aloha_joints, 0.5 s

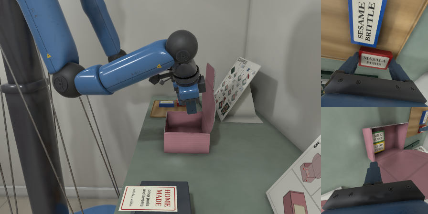R joints 10 10 103 33 -106 -1, 512 -177 182, 16 50 -85, -7 87 49, 0. L joints 32 13 76 6 -79 -32, 495 445 28, 21 0 -98, -1 100 0, 84. Torso joints 819. Base. Camera 464 -836 401, -7 95 -31, 100 7 -1
[0.556, 0.227, 1.329, 0.111, -1.381, -0.557, 0.89, 0.182, 0.167, 1.805, 0.571, -1.847, -0.018, 0.00, 0.819, 0.000, 0.000, 0.000]

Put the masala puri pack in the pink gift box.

[0.418, 0.152, 1.645, 0.084, -1.607, -0.397, 0.87, 0.183, 0.168, 1.804, 0.572, -1.846, -0.018, 0.01, 0.819, 0.000, 0.000, 0.000]
